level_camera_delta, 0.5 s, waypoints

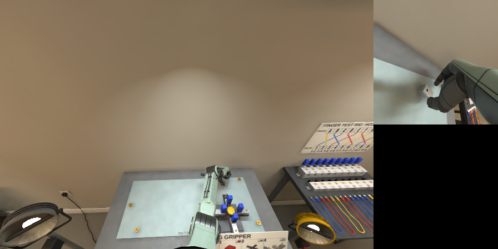R 284 939 561, 36 91 -19, 47 0 88, 23, tips 20 27 148, 20 86 150, 8 52 89, -13 48 80. Base. Camera 1006, 0 60 80, 100 0 0

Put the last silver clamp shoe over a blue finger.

R500532500500500500501t500499500i501499500m500500500r500500499 B500500500
